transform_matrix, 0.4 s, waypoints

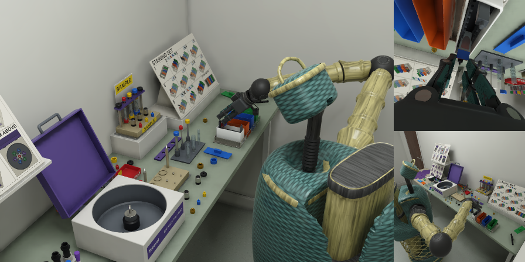R 687 -266 920, 64 27 -72, -39 92 0, 25. Base. Camera -598 977 1922, 66 -55 -52, -65 -76 -2
matrix: -0.659 -0.388 0.645 0.687 -0.280 0.922 0.269 -0.266 -0.699 -0.003 -0.716 0.920; gripper: 0.025
base: 0.000 0.000 0.000

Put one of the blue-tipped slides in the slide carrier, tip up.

matrix: -0.658 -0.389 0.645 0.687 -0.280 0.921 0.270 -0.266 -0.699 -0.003 -0.715 0.913; gripper: 0.041
